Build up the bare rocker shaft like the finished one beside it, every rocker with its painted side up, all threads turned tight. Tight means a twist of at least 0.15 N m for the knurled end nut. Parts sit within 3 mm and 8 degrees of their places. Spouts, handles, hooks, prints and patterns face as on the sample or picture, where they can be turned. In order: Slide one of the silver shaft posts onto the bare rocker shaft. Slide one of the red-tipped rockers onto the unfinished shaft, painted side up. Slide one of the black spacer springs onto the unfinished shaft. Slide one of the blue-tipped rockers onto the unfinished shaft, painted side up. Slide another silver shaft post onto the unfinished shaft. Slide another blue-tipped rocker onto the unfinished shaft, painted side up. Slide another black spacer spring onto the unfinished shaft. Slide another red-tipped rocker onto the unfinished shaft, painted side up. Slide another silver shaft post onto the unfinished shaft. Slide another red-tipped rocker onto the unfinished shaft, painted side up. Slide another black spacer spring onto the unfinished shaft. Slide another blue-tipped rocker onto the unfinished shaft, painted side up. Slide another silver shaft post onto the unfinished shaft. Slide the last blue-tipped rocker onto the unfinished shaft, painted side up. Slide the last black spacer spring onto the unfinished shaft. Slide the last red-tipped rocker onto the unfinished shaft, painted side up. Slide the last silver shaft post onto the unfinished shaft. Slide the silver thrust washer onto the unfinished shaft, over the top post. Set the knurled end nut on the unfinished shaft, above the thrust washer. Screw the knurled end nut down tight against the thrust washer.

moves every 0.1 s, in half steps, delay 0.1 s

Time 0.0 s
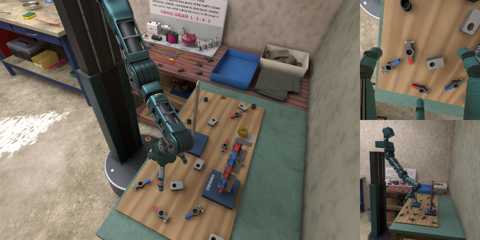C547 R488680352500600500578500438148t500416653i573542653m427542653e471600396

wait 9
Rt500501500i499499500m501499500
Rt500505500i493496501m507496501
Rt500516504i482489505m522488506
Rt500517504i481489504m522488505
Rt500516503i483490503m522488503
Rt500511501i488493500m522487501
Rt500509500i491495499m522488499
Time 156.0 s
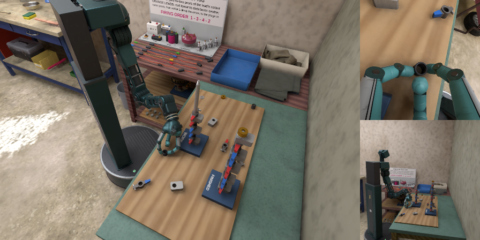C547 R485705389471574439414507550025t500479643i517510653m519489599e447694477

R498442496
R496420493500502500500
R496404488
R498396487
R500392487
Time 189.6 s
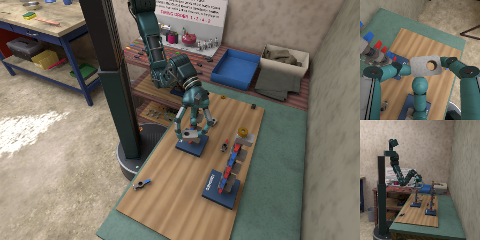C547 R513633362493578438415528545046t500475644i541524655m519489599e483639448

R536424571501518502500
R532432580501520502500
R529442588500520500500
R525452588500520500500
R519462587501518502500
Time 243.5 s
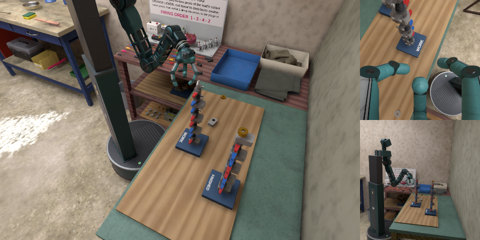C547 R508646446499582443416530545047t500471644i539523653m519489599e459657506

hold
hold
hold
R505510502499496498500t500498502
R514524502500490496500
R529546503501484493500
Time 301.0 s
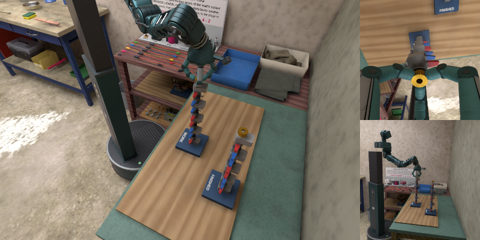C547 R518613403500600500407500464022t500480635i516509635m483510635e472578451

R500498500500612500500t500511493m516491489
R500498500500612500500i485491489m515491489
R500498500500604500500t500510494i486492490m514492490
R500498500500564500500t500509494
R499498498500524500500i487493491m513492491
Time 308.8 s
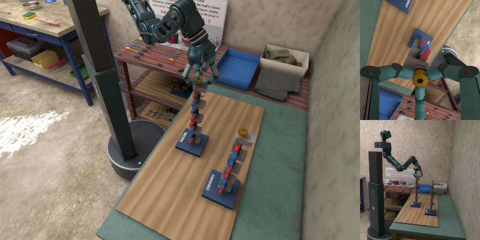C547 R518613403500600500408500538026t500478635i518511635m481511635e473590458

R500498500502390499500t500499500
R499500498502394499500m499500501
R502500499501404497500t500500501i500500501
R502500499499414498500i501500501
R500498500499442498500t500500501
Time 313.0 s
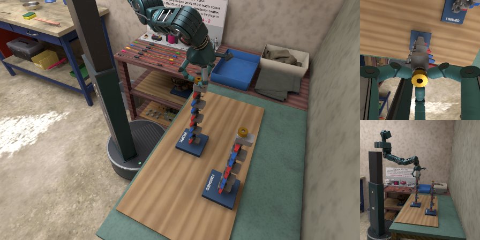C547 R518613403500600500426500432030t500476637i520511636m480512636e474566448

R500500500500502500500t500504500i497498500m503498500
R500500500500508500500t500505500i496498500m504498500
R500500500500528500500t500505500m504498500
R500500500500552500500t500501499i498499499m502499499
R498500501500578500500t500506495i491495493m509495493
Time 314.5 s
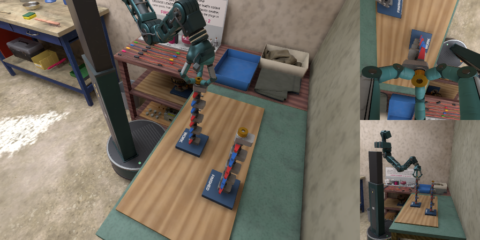C547 R518613403500600500427500568022t500480636i516509635m483510635e474592460

Rt500507496i491495495m509495495
R500498500500496500500t500502498i497498498m503498498
R500498500500490500500t500499500i501500500m499500500
R500498500500472500500t500498500
R500500500501450502500t500498500i502501500m498501500
R500500500501422502500t500498500
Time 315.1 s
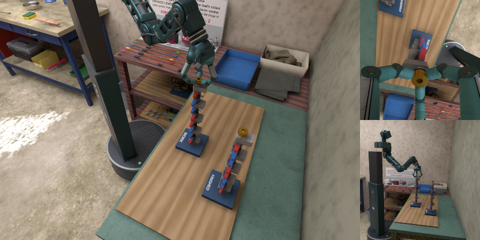C547 R518613403500600500420501561025t500479636i517510636m482510636e474592460

R500500500502400499500
R499500498502390499500i501501499
R499500498502390499500
R500500500501400497500i501501500m499501500
R500500500499408498500t500499500i501501501
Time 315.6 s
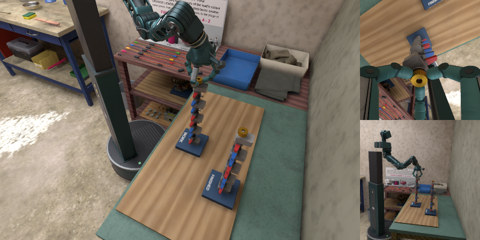C547 R518613403499600501403499477028t500477636i519511635m481511636e472580452

R500500500499430498500
R501498502500464500500
R501500502500490500500
R500500500
hold
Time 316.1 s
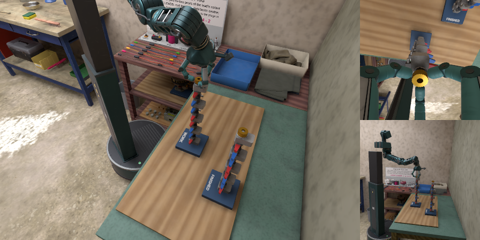C547 R518613403500600500427500432030t500476636i520512636m480512636e474566448

hold
hold
R498500501m500500501
hold
hold
hold
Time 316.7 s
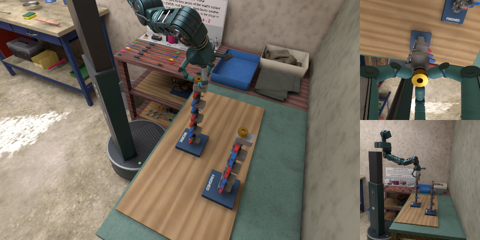C547 R518613403500600500426500433030t500476636i520512636m480512637e473567448

R500500500500502500500t500505501i496498501m504497500
R500500500500508500500
R500500500500528500500t500505500i496498500
R500500500500550500500t500502498i497498497m504498497
R498500501500578500500t500507494i489494492m511494492
R497500499500600500500t500512491i484490486m517490486
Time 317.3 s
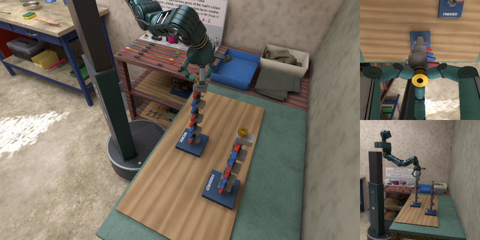C547 R518613403500600500414500449024t500480637i518510637m483510637e472574449

R500500500500610500500i485491488m515491488
R497498499500612500500t500511493i486492489m514492489
R497498499500610500500t500510494i486492490m513492490
R497498499500604500500t500509494i487492491m513493491
R497498499500566500500i488493491m512493491
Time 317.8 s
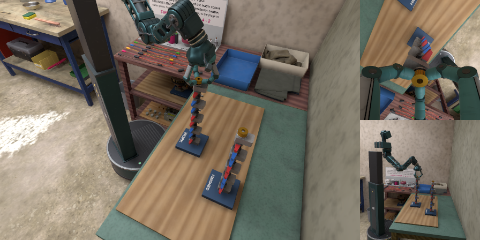C547 R518613403500600501410500543022t500480636i517510636m484509636e472591458

R497498499500524500500m512493492
Rt500508495i489493492m511493492
hold
Rt500506496i492495494m508495494
R496498497500496500500t500502498i497498498m503498498
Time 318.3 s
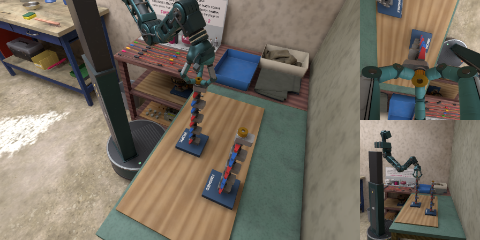C547 R518613403501600500427500568022t500480636i517510636m484509636e474592460

R497498499500490500500t500499500i501500500m499500500
R497498499500472500500t500498500
R497498499501448502500t500498500i502501500m499501500
R497500499501420502500t500498500i502501500m498501500
R498500501500398500500
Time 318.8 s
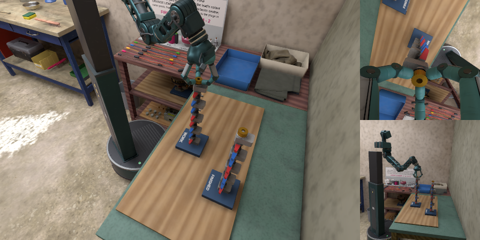C547 R518613403499600500411499545026t500478636i518510636m482510636e473591459

R500500500501390497500
R500500500502390499500
R501498502502398499500
R502498499499410498500
R500500500499430498500i501500500m499501500
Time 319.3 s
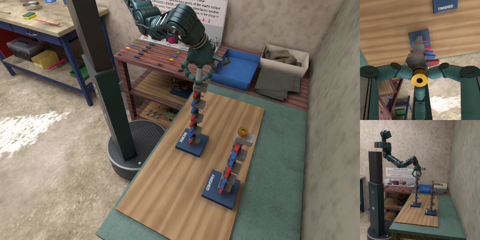C547 R518613403500600500412500452029t500476636i520511636m481511636e472577450

R501500502502464499500
hold
hold
hold
R498500501498504501500t500505500i496498500m504498500
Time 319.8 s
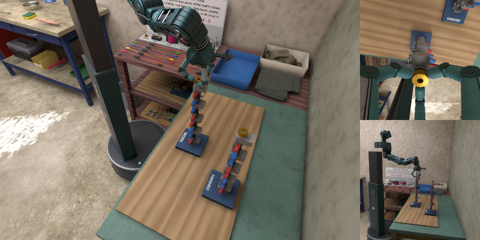C547 R518613403500600501426501432030t500476636i520512636m480512636e473566448

R498500501498508501500
R500500500500526500500i496498500m504498500
R499500498500550500500t500502498i495497497m504498497
R497500499500580500500t500509493i486492489m512493490
R497500499500600500500t500515489i480488482m519489483
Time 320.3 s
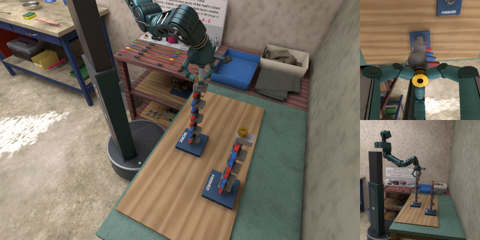C547 R518613403500600500411500455023t500480636i517510636m483510636e472574449

R497500499500610500500t500514491i482490485m517490486
R498498501500612500500t500513492i483490487m516491488
R498498501500612500500t500512492i484491487
R498498501500604500500t500511493i484491488m514492489
R498498501499564498500i485491489m514492490
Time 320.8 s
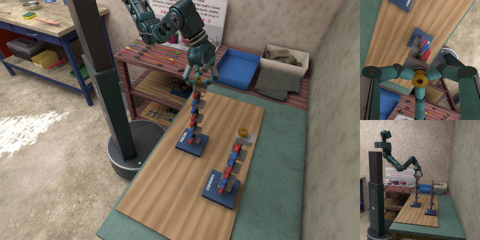C547 R518613403500600501415500552022t500480635i517510635m484509635e472590458

R498498501499524498500t500510493i486492489m513492490
R497498499500504500500t500508494i488493491m511494492
R498498501t500506496i491495494m508495495
Rt500504497i493496495m506497496
R498498501500496500500t500502499i498499499m502499499
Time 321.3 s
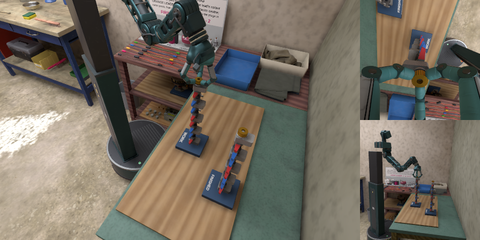C547 R518613403501600500427500568022t500480635i517510636m484509635e474592460

R498498501500490500500t500499500i501500500m499500500
R498498501500472500500t500499500
R498500501500450500500t500498500i502501500m499501500
R498500501500422500500t500498500m499501500
R498500501500400500500
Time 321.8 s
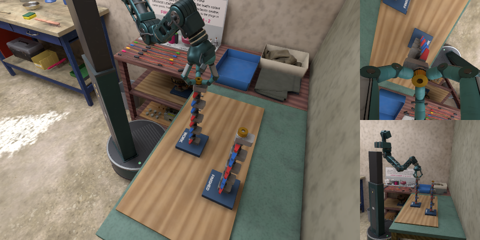C547 R518613403500600500411500545026t500478636i518511636m482510636e473591459

R499498498500390500500
R499500498502390499500m499501500
R500500500501400497500i501500500
R502500499499410498500
R500498500499430498500
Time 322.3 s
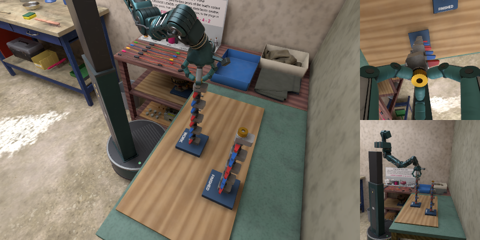C547 R518613403500600500412500452029t500477636i519511636m481511636e472577450

R501498502500464500500
R498500501500490500500m499501501
R500500500t500500501
Ri501500501
R500500500500502500500t500505500i496498500m504498500
R500500500500504500500t500505500
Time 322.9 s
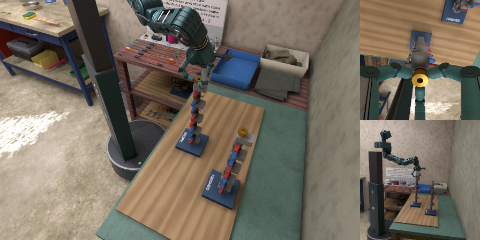C547 R518613403500600500427500432030t500477636i520511636m480512636e473567448

R500500500500516500500t500505500m504497500
R498500501500536500500t500503497i494497496m505497496
R498500501500562500500t500508494i488493491m511494491
R498500501501588502500t500509493i486492490m513493490
R498498501500604500500i487492490
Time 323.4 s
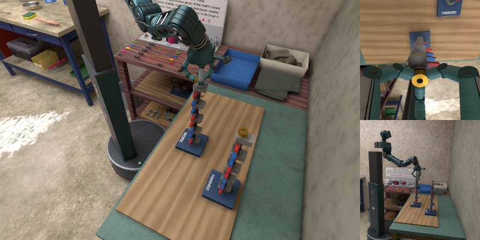C547 R518613403500600500411500454022t500480636i517510636m484509635e472576450

R498498501500610500500t500510493i486492489m513492490
R498498501500612500500t500511493i485491489m514492490
R498498501500612500500t500510493i486492489
R497498499500592500500i486492490m513492491
R497498499500546500500m512493491
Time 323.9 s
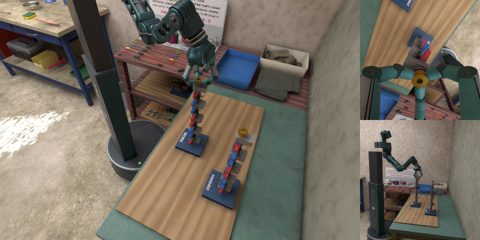C547 R518613403500600501414500551022t500481636i517510635m484509635e473591459

R497498499498512501500t500508495i488493492m511494492
Rt500505496i492495494m507496495
R497498499500500500500t500507496i490494494m509495494
Rt500508495i489493492m510494493
Rt500509494i488493491m511493492
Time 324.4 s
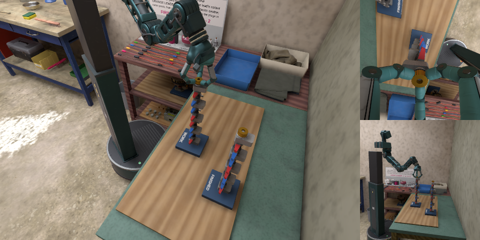C547 R518613403500600500427500568022t500481636i517510636m484509635e474592460

R497498499500498500500t500505497i493496496m507496496
R498498501500496500500t500501500i499500500m501500500
R498498501500484500500t500499500i501500500m499500500
R498498501500464500500t500498500i501501500m498501500
R498500501500438500500t500498499i502501499
R500500500500412500500t500498499m498501499
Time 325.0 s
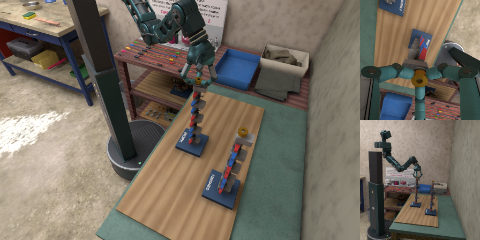C547 R518613403500600500418500557025t500479636i518510636m482510636e473592459

R500500500500396500500m499501500
R500500500502390499500
R500500500501394497500i501500501
R502498499501404497500t500500501m499501501
R500498500499414498500
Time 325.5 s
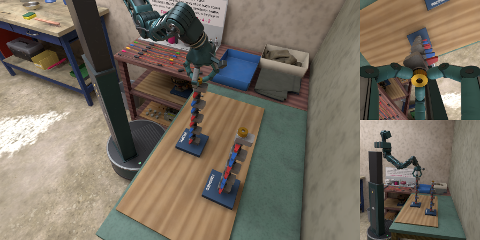C547 R518613403500600500405500469029t500477635i520511635m481511636e472580451

R500498500500442500500
R501500502500476500500
Rt500499500
hold
Rt500502500i499499500m501499500
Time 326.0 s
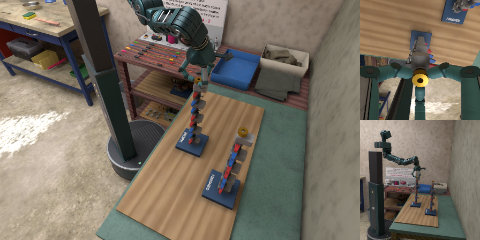C547 R518613403500600500427500432030t500477636i520512636m480512636e473567448

R499500498500502500500t500505500i496498500m504498500
R499500498500506500500
R500500500500524500500t500500499i499499500m501499500
R498500501500546500500t500504497i493496495m507496495
R498500501500572500500t500510494i487492490m514492490
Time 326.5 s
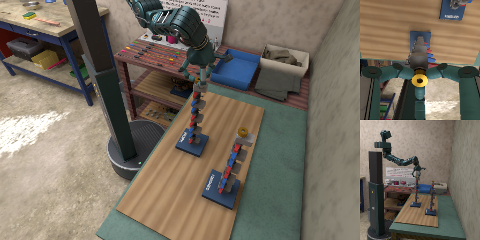C547 R518613403500600500418500442025t500479636i518510636m482510637e473569448

R500500500500596500500t500510494i487492490m513492490
R500500500500610500500t500511494i486492491m513492491
R500498500500612500500t500512493i485491490m514492490
R500498500500610500500t500513493i484491489m515491489
R499500498500608500500t500513492
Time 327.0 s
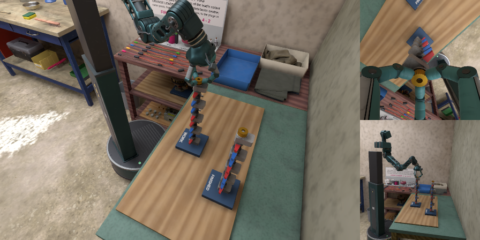C547 R518613403500600500405500530022t500480636i516509636m484509636e471588456

R499500498500574500500t500511493i486491490m514492490
R499498498500530500500i487492491m513492491
Rt500510494i488493491m512493491
Rt500509494i489493492m511493492
Rt500508496i491494494m509494494
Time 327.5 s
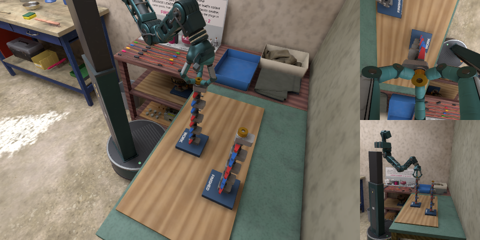C547 R518613403500600500426500568022t500480636i516509636m484509636e474592460

R499500498500498500500t500503498i496497497m504497497
R499500498500494500500t500499500i500500501m500500501
R499500498500476500500i501501500m499501500
R499500498501454502500t500498500i502501500m499501500
R500500500501426502500t500498499i502501499m498501499
R500500500502402499500t500497500i502501500
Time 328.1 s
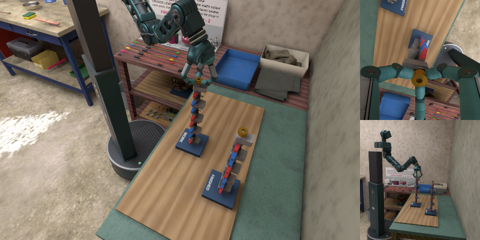C547 R518613403500600500416500554025t500478636i518510636m482510637e473591459

R500500500502392499500t500498500i502501500
R498500501502390499500m498501500
R500498500501396497500
R502498499499406498500
R500500500499424498500
